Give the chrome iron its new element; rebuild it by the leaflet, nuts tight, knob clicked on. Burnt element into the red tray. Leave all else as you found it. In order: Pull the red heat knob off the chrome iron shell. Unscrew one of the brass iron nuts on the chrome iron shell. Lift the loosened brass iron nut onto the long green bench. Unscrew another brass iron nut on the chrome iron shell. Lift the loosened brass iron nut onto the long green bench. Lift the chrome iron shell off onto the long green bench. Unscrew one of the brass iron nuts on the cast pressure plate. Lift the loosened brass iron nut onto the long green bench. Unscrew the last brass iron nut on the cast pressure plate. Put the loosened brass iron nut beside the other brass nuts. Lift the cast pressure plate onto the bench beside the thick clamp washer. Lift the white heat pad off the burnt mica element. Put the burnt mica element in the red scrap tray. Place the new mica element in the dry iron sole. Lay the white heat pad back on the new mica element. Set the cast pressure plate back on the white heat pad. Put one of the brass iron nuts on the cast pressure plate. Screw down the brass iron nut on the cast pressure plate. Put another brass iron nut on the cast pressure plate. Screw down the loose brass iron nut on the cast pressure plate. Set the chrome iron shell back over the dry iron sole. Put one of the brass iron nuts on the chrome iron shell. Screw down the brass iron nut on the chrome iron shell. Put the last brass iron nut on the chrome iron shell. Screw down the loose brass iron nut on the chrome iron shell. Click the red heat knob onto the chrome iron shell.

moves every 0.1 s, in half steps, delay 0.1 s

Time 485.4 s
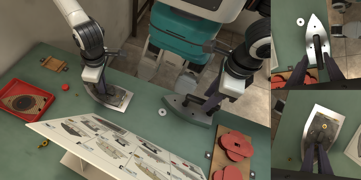C558 R472636334500600500494500400010e433549395 L563616312500600500539500592046e637548298

hold
R500500500500508500496e502490500
R500500502500550500500
R500500502500594500500
R502500502500612500504
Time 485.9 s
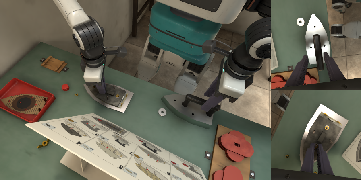C558 R472636334500600500489500401009e433548395 L563616312500600500539500592046e637548298

R502500502500608500510
R502500500500566500506
R500500500500514500500
R500500498500454500500e500496500
R500502498500408500500
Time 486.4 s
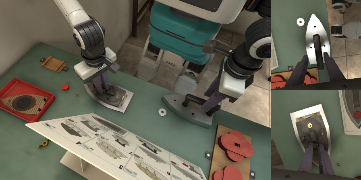C558 R472636334500600500427500431019e433548395 L563616312500600500539500592046e637548298

R500500498500388500500
R498500498500392500492
R500500498500432500500
R500500500500476500500
hold
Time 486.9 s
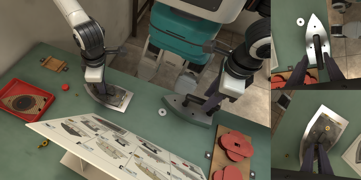C558 R472636334500600500503500400010e433549395 L563616312500600500539500592046e637548298

R500500500500508500496
R500500502500550500500e502490500
R500500502500594500500
R500500502500614500500
R500500502500608500510
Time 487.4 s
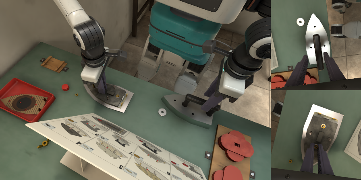C558 R472636334500600500469500405010e433548395 L563616312500600500539500592046e637548298

R500500502500566500505
R500500500500514500500
R498500498500454500500e500496500
R498500498500408500500
R500500498500388500500
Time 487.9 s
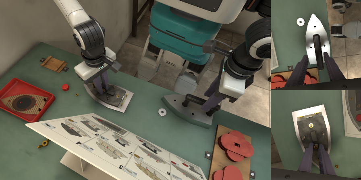C558 R472636334500600500437500422017e433548395 L563616312500600500539500592046e637548298

R500502498500392500492
R500500500500432500500
R500500500500476500500
hold
R500500502500508500496
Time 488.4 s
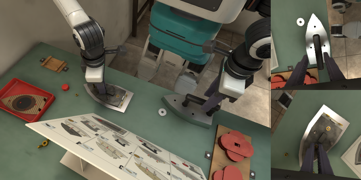C558 R472636334500600500505500400010e433549395 L563616312500600500539500592046e637548298

R500500502500550500500e502490500
R500500502500594500504
R500500502500612500500
R500500502500608500510
R500500502500568500506
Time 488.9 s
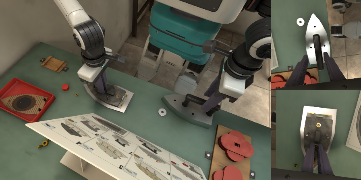C558 R472636334500600500449500414009e433548395 L563616312500600500539500592046e637548298

hold
hold
hold
hold
hold
R500500498500450500500
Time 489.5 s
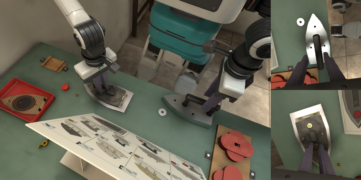C558 R472636334500600500426500433015e433548395 L563616312500600500539500592046e637548298

R499500496500402500500e502498498
R499502496500386498500
R500500498500392500492
R500500500500432500500
R502500500500476500500
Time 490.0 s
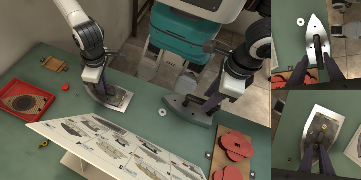C558 R472636334500600500495500400015e433549395 L563616312500600500539500592046e637548298

hold
hold
hold
hold
hold
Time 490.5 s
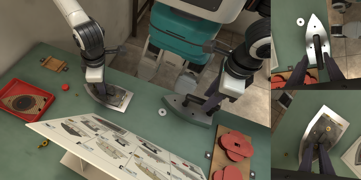C558 R472636334500600500505500400014e433549395 L563616312500600500539500592046e637548298

R500500500500508500500
R500500500500550500500
R500500502500594500497e502490500
R500500502500612500497
R500500502500608500506
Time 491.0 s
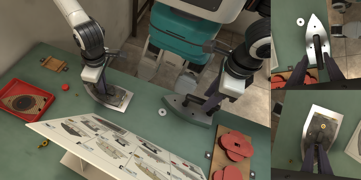C558 R472636334500600500469500405009e433548395 L563616312500600500539500592046e637548298

R500500500500568500500
R500500500500514500500
R500500498500454500500
R498500498500408500500
R498500498500388500500e500502500
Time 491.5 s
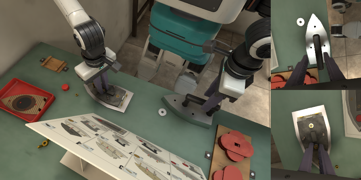C558 R472636334500600500437500422015e433548395 L563616312500600500539500592046e637548298

R500500498500392500492
R502500498500432500500
R500500500500476500500
hold
R500500500
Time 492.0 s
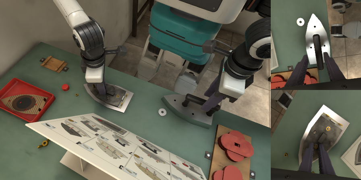C558 R472636334500600500505500400010e433549395 L563616312500600500539500592046e637548298

hold
R500500500500508500497
R500500502500548500497
R500500502500594500497e500496500
R502500502502614500497
